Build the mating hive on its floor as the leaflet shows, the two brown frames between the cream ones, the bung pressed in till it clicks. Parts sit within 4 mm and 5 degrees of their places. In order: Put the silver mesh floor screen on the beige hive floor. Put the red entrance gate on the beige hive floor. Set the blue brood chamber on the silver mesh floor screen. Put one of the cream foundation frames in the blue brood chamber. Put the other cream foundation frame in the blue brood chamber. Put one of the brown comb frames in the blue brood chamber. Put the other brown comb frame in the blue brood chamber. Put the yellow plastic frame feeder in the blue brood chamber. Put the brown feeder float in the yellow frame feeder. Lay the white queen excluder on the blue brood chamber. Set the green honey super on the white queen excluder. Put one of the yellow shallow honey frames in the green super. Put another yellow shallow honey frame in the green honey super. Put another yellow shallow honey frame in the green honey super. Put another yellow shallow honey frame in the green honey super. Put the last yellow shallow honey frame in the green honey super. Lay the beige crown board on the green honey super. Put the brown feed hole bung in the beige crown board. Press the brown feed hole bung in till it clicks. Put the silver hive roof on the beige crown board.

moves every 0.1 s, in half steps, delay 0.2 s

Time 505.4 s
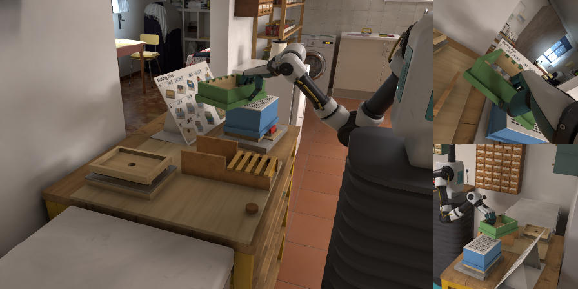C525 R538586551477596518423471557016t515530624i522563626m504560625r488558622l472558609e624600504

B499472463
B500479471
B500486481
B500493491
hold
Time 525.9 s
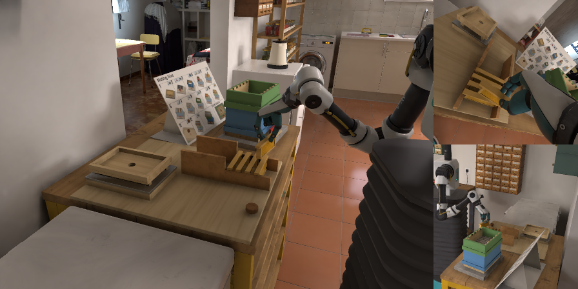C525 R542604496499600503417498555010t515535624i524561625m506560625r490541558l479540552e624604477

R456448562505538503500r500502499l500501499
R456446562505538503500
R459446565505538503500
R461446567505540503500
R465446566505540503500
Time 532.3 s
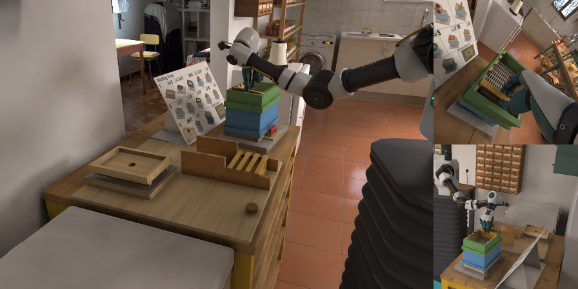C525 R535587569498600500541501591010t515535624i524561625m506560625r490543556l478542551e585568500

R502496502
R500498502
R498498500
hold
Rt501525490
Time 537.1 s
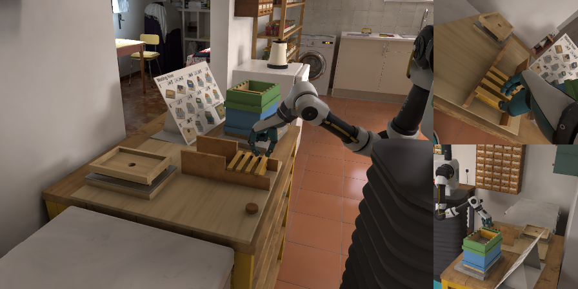C525 R541617489500600500406500534017t515531625i524563625m506563625r490540566l479539559e634606472

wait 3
R498498500
hold
R498498498
hold
hold
R498498498
R498508498
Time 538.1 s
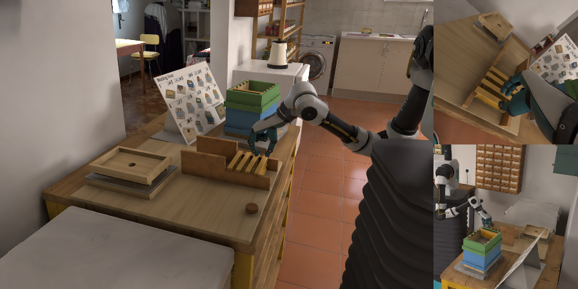C525 R540617489500600500406500534017t515531625i524563625m506563625r490540566l479539559e634606472

R501524496
R505536495500502498500
R503538497
R503528497
R507516495
R510506494m500501500
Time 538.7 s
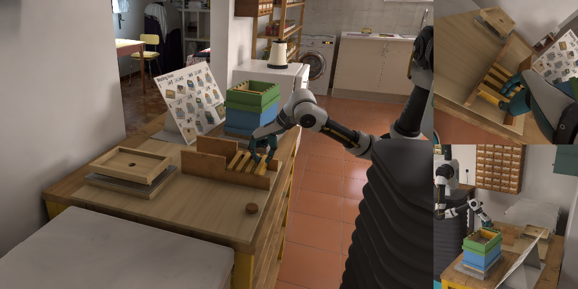C525 R541625488501600500406501534017t515531625i524563625m506563625r490540566l479539559e637607469

R508504493
R505502495
Rm500501501
Rm500501501
hold
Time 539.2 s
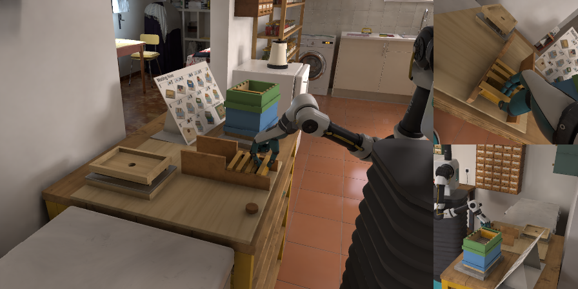C525 R543626488500600500406500535017t515531625i524563625m506563625r490540566l479539559e639607468

hold
hold
hold
Rt500506500i500496501m500495500
hold
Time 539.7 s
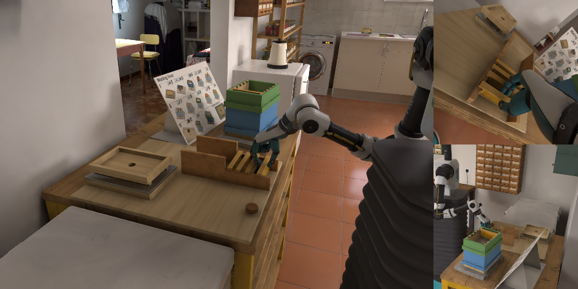C525 R543626488500600500406500535017t515531625i524563625m506563626r490540566l479539559e639607468

Rt500506500i500495500m500494500
Rt501506498i499496498m500497498
Rt502516494i498492497m500493496r500500498l500501498
Rt503526489i498488495m499489494r500500497l501500497
R498490498t503528488i498487495m499488494
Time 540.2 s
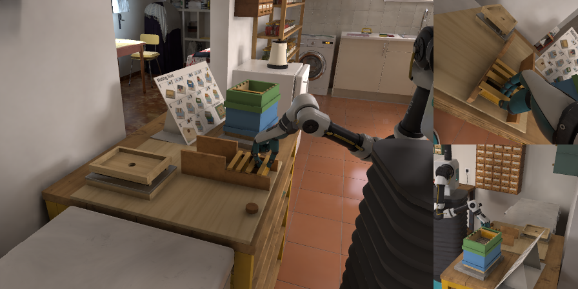C525 R543626488500600500406500535012t515533625i524560626m506560626r490540566l479539559e639607468

R498474498i498486495r500500497l501500497
R498450500m499487494r500500497
R498428500l500500498
R491416514503506503500r500500497l500500498
R478418538507516506500
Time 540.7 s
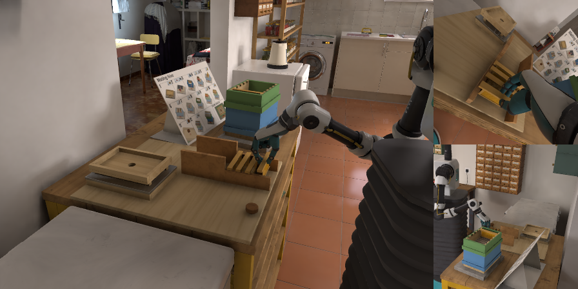C525 R543620488500600500406500535010t515535624i524560626m506560625r490540561l479539555e636606471

R467424560509524506500r500501497l500501498
R460428571511528506500
R459432575510532508500
R459434575510534508500r499501498l500501499
R463432578509534508500
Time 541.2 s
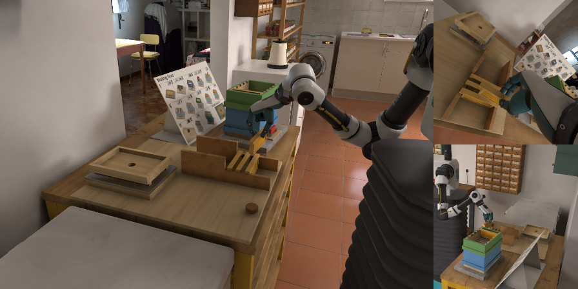C525 R535599504495600508415492553010t515535624i524560626m505560625r491541558l479540552e622600484

R467430579506536510500
R471430580506536510500r500502499l500501499
R475432580506538510500
R481432580504538509500
R486434577502538509500
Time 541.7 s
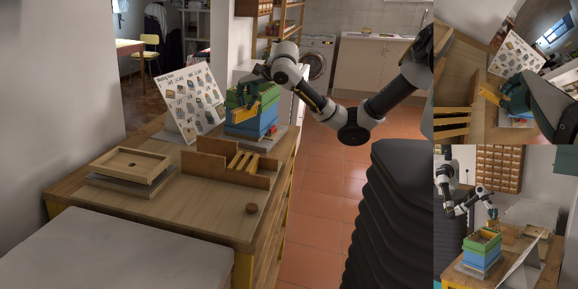C525 R527584523492599514434484574010t515535624i524560626m505560625r490542556l478541551e606591491

R492436574501538506500
R497442569501538506500
R502452558501532504500
R505464544500524502500
R507478526500516502500
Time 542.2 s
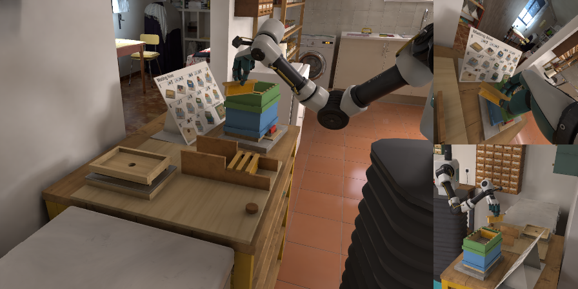C525 R524569543491598518464480591010t515535624i524560626m505560625r490543556l478542551e593580496

R504488511
hold
hold
hold
hold
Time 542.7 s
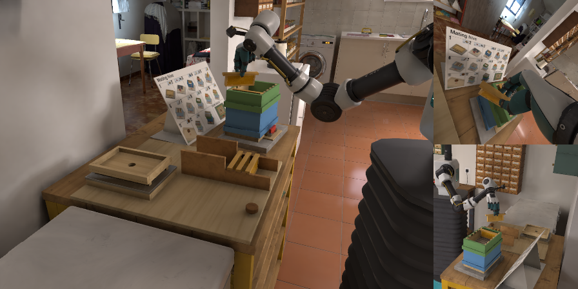C525 R525565548492598518473480594010t515535624i524560626m505560625r490543556l478542551e591577497

hold
hold
R503494497
R505494495
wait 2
Ri497485494m500488495
hold
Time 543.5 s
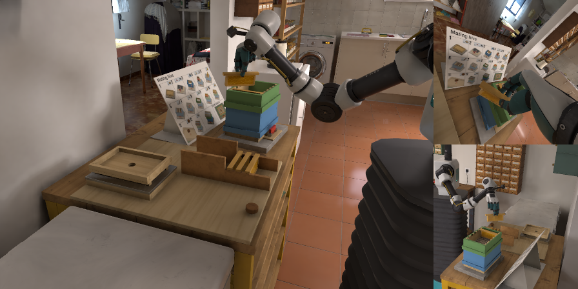C525 R525565548492598518473480594010t515535624i524560626m505560625r490543556l478542551e592577497

B501500499
B506504493
R500496498 B516509481
B526515467
B535519457
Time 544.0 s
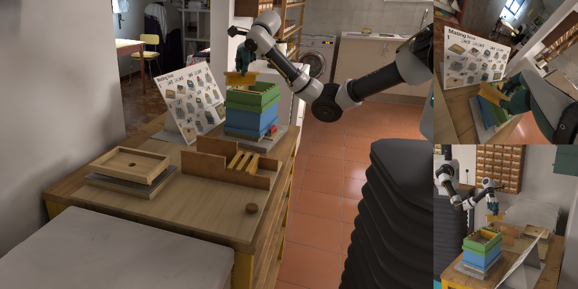C525 R527565550492598518475480595010t514535624i523560625m506560625r490543556l478542551e591577497

B540522452
B540522451
B535519456
B528515465
B518510477
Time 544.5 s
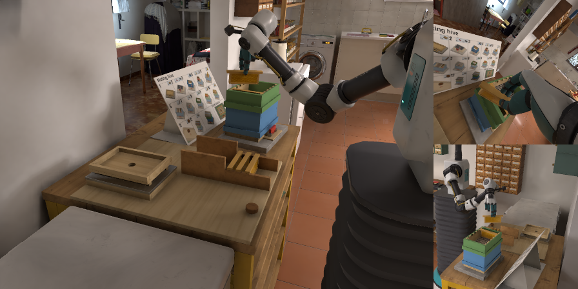C525 R530565557496598519491480598010t514535624i523560625m506560625r490543556l478542551e587577495

hold
hold
hold
hold
hold
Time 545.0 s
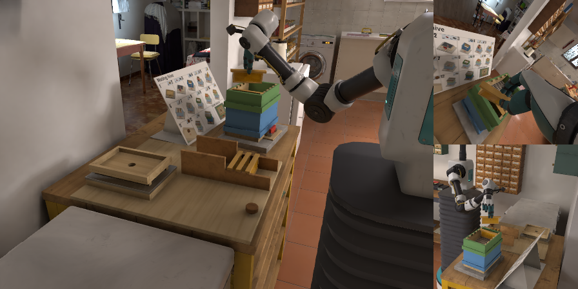C525 R534565559496598520495480598010t514535624i523560625m506560625r490543556l478542551e587577495

hold
hold
hold
hold
hold
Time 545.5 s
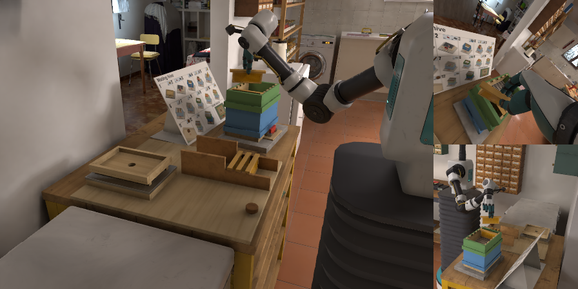C525 R532565559496598519495480598010t514535624i523560625m506560625r490543556l478542551e586577494

R503498507498508500500
R504502517496516501500
R508508530491524502500t503526489m500487494
R510510539489532502500
R513512544489536502500
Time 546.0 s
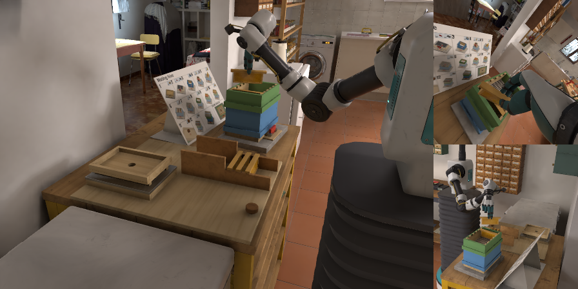C525 R534567564497599515508485599010t514535624i523560625m507560625r490543556l478542551e583575495

R513512544489536502500
R515510544489536502500
R516508540489534502500
R514506530492528500500
R510504519496520501500
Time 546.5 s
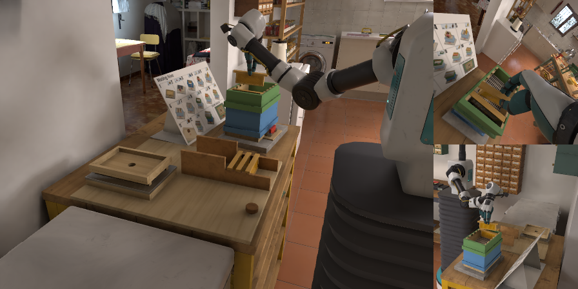C525 R537571574499600506536495593010t514535624i523560625m507560625r490543556l478542551e575565497

R504500509498512502500
R502498500
hold
hold
hold
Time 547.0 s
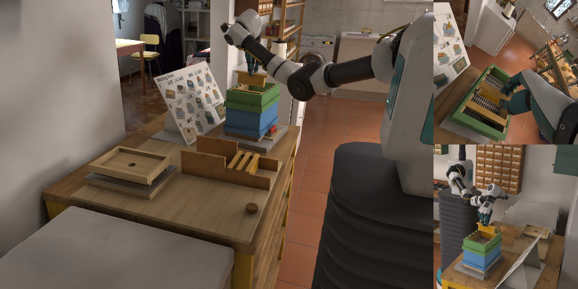C525 R538572577499600503545498589010t514535624i523560625m507560625r490543556l478542551e573561498

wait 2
R503510497502500500500
R503524497504500501500
R503542495503500503500
R501546494505500503500
R501544496503500503500
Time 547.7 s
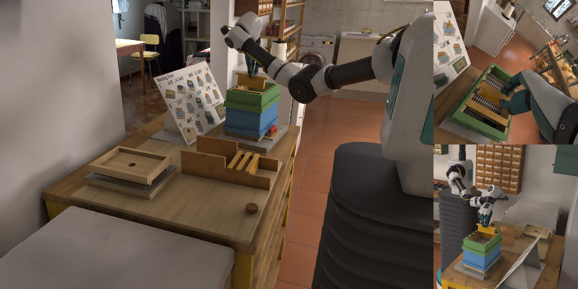C525 R538576577499600505545496589010t514535624i523560625m507560625r490543556l478542551e575565497

R501532496503500503500
R501514496
hold
R501496496
hold
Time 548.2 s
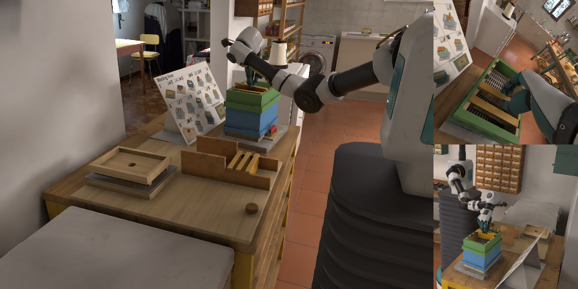C525 R538585577497600507545495589010t514535624i523560625m507560625r490543556l478542551e578570496

hold
hold
hold
R497498493
R495500493498502502500
R495502493t504526490i498486495
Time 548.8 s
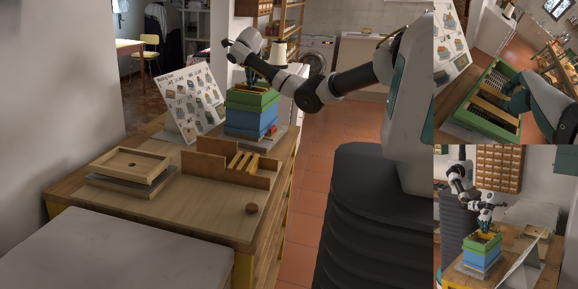C525 R537585577497600507545495589010t514535624i523560625m507560625r490543556l478542551e578570496

R499504496500502500500
R502504498
R505500503
R507496506
R507496506
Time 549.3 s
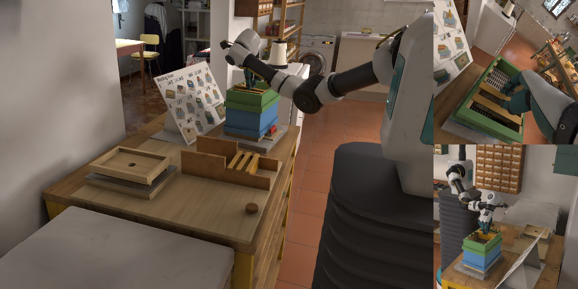C525 R537587577497600507546496589010t514535624i524560625m507560625r490543556l478542551e577570495

R510498500
R511498494
R508500490
R502500490
R499500487
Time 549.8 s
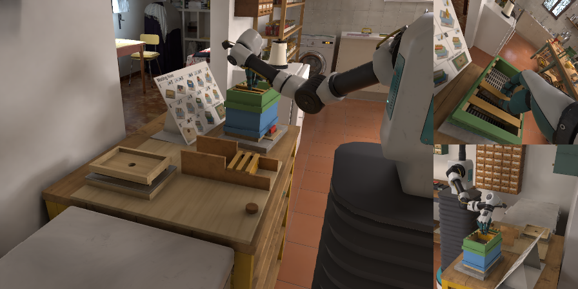C525 R539587577496600507546496589010t516535625i524560626m507560625r490543556l478542551e579571496

R499500487
R501498494
R502496500
R500496502
R498496502
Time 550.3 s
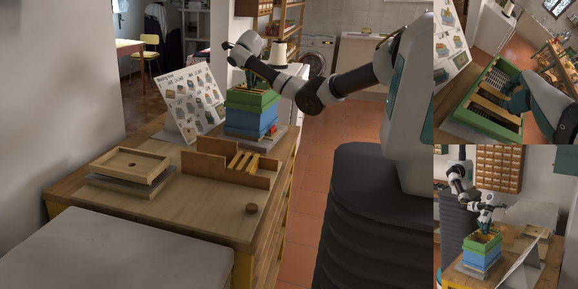C525 R538588577496600507546496589010t515535625i524560626m507560625r490543556l478542551e579571496

hold
hold
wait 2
Rt501514495i499493497m499493497
Rt501500500i500499500m500499500
Rt500498500i500502500m500502500
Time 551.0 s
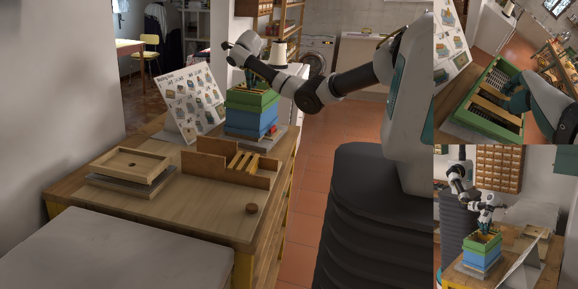C525 R538588577497600507546496589010t515535625i524560626m507560625r490543556l478542551e578570496

Rt500497500i500504500m500504500
hold
hold
Rt500499500i499500500m500499500r500498502l500499502
Ri500499500m500499500r500498504l500498504
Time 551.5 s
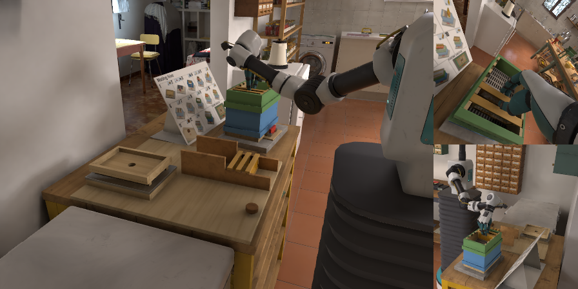C525 R538588577496600507546496589018t515531625i524564625m507564625r490543556l478542551e578570496

R501486496
R501470496r500500504l501499502
R497454487500494500500r500500503l501499502
R490450469500484498500r500499504l501499503
R484458450499474496500m499500500
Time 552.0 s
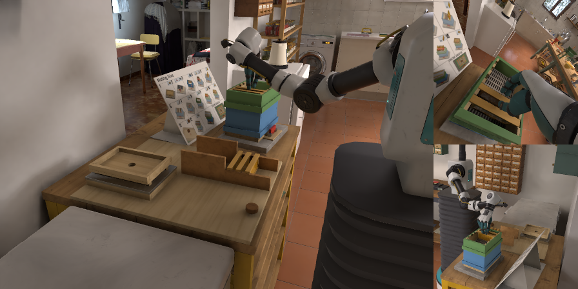C525 R537583577496600507545496589017t515530625i524563625m507563625r490541561l478540555e577569496

R479472434499466494500r500499503
R479486428499462494500r500500502l500500502
R481496426497462495500r500500502
R483504427497462495500
R485510427497460495500
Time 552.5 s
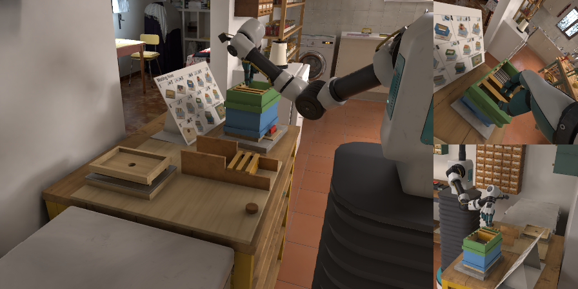C525 R532577561499600506517495598017t515530625i524563625m506563625r490540565l479539559e580576492

R487516428499460496500
R489518428499460496500
R491524428499462496500
R493530427497462497500
R497534430497460497500
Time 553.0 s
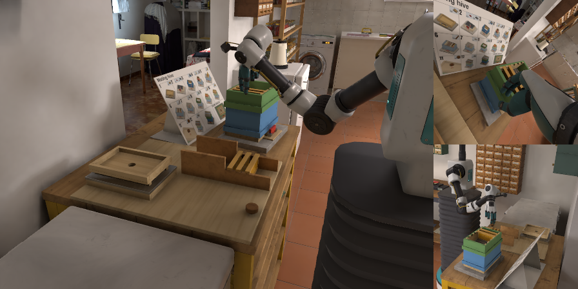C525 R529582543502600505482496598017t515530625i524563625m506563625r490540566l479539559e586586486

R499536428498460498500
R501538429498460498500
R501542429497460497500
R503544429496462499500
R505546429496462499500
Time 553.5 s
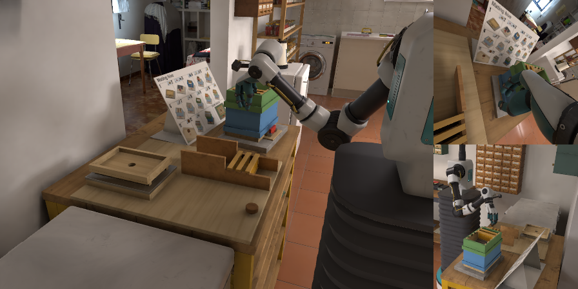C525 R528593525503600504449498586017t515530625i524563625m506563625r490540566l479539559e596595479

R509546430496460499500
R511546431496460499500
R511546429496460501500
R511546429496460501500
R513544431498462502500
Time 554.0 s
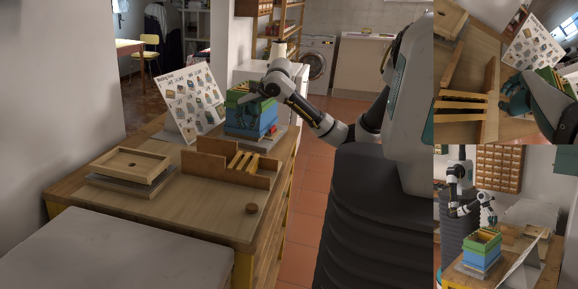C525 R530606508502600502422501563017t515530625i524563625m506563625r490540566l479539559e610602470

R514544434497462503500
R513538441497466503500
R510528455498474502500
R504516472498486502500
R501506488
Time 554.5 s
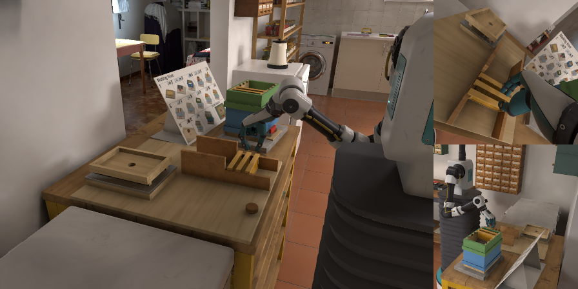C525 R534616492500600501407500536017t515530625i524563625m506563625r490540566l479539559e622605461

R499500496500498500500
hold
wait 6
R496500499
hold
hold
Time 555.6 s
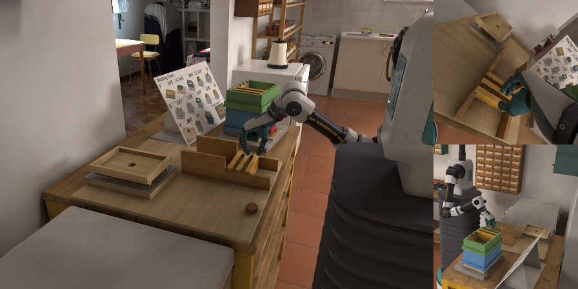C525 R534617491500600500406500533017t515530625i524563625m506563625r490540566l479539559e623606461

hold
R500514498
R500530498
R501540496
R501534496500502500500
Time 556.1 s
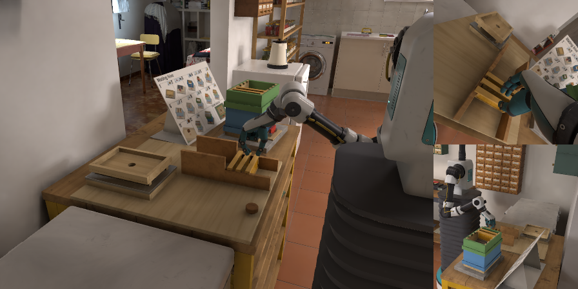C525 R534620491500600500406500533017t515530625i524563625m506563625r490540566l479539559e624606459

R505522497
R507510495
R509506496
hold
R503502497m501502501
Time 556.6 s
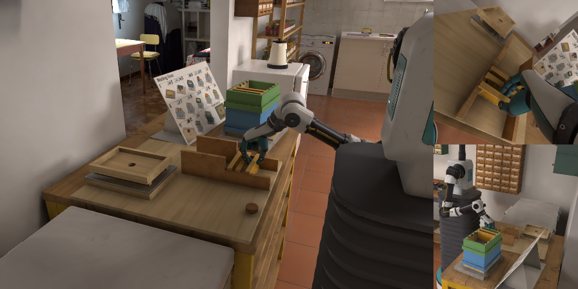C525 R535626491500600500406500534017t515530625i524563625m506562625r490540566l479539559e627606456

hold
R498500498
hold
Rm500502501
Rt500506500i500495500m500495500
hold
R498500498t500506500i500494500m500494500
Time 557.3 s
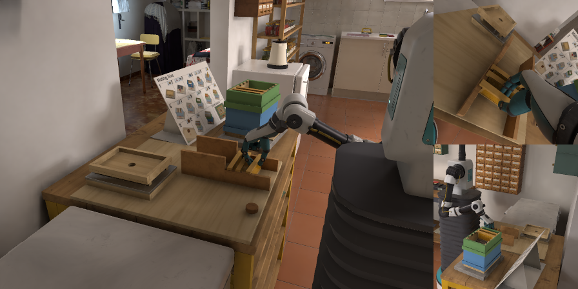C525 R536626491500600500406499534014t515532625i524561626m507561626r490540566l479539559e628606456

Rt501507498i499497499m499498499
Rt502517494i498492497m499494497r500500498l500501499
Rt503527489i498488495m499489494r500500497l501500497
R498490498t503529488i498486495m499487494l501501497
R498474498i498485494r500500497
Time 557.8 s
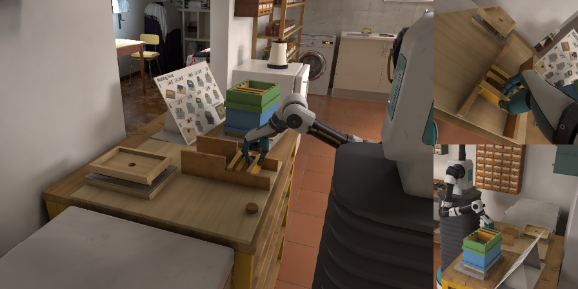C525 R536626491500600500406500534010t515534625i524560626m506559625r490540564l479539557e628606456

R498450500r500500497l501501498
R498428500m499486493l500500498
R491420512500508500500i497486495r500500497l500500498
R480426537502522498500
R471432557507532497500r500501497l500501498
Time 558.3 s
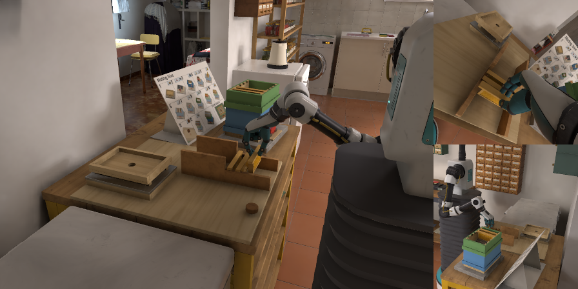C525 R535612493500600500407500538010t514534625i524559625m505559625r490540560l479540554e624604464

R467434567508536500500
R466432571508538502500
R470430571508538502500r499501498l500501498
R474428572508538502500
R478426573507538504500
